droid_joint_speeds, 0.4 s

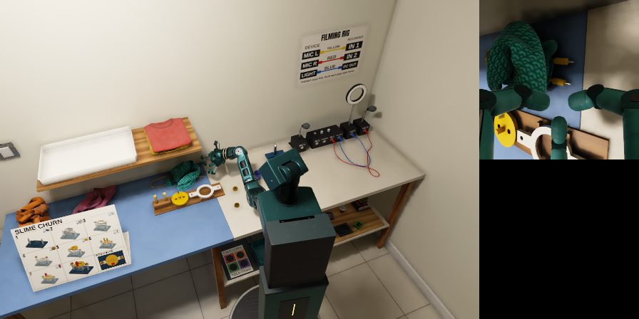R joints -9 51 64 65 -69 123, 685 264 883, 22 57 -79, -29 -74 -61, 24, tips 0 -20 136, 17 10 136, -18 10 136. Torso joints 498. Base. Camera -695 261 2196, 73 -10 -68, -15 -99 -2

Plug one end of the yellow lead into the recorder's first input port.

[0.00, 0.00, 0.01, 0.00, 0.00, 0.01, 0.84, 0.000, 0.000, 0.000, 0.000, 0.000, 0.000, 0.000, 0.000, 0.000, -0.038, 0.000, 0.000, 0.000]
